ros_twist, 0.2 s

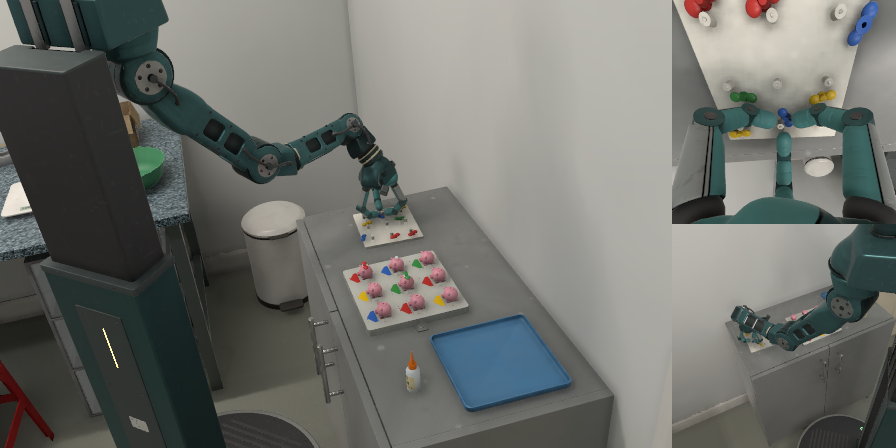R 526 -247 13, 0 1 -100, -9 100 1, 21, tips 0 -19 136, 16 9 137, -16 9 136. Base. Camera -816 -923 943, 72 44 -53, 46 -88 -11

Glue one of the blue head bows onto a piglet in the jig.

twist: {linear: {x: 0.001, y: -0.002, z: -0.034}, angular: {x: 0.00, y: 0.00, z: 0.00}}
gripper: {position: 0.021}
thumb: {thumb_x: 0.000, thumb_y: 0.000, thumb_z: 0.000}
index: {index_x: 0.000, index_y: 0.000, index_z: 0.000}
middle: {middle_x: 0.000, middle_y: 0.000, middle_z: 0.000}
cmd_vel: {linear: {x: 0.000, y: 0.000}, angular: {z: 0.00}}
